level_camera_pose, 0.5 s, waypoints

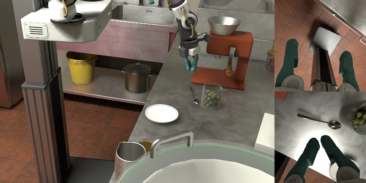R 228 481 1081, 20 98 0, 63 -13 -77, 3. L 74 309 1491, 14 99 1, 7 0 -100, 72. Camera 1533, 1 48 88, 100 -3 0
R557620520520598500563487423003 L518577623514599501507500400072

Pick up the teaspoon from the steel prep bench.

R554630527547588496583454467014
